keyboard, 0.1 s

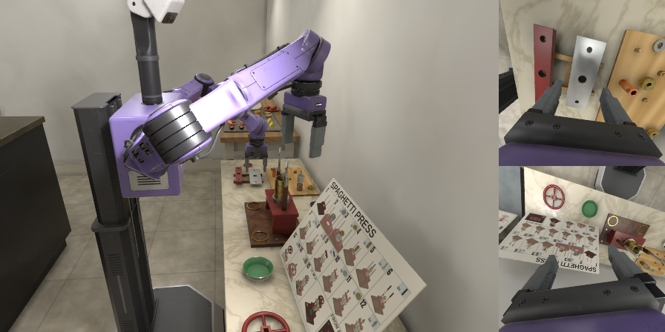R 126 261 701, 0 100 0, -51 0 86, 94. L 38 612 1319, -1 100 0, 100 1 8, 72. Base. Camera 673, 1 41 91, 100 -1 0

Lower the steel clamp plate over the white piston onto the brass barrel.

L> f1 w1
